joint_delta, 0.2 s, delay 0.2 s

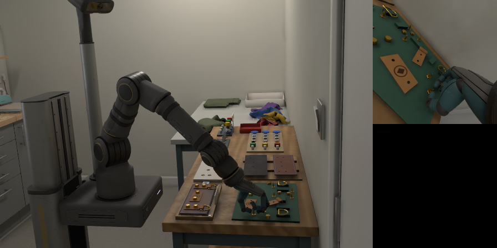R joints 38 28 17 105 28 15 -51, 533 -147 11, 0 0 -100, 100 1 0, 5, tips 14 27 90, 15 52 91, 5 36 63. Torso joints 525. Base. Camera 585 -1309 546, -19 96 -22, 98 19 -6

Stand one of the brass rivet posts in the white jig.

R503504504502502494496495t500504500i500496500m500500500 B500500500
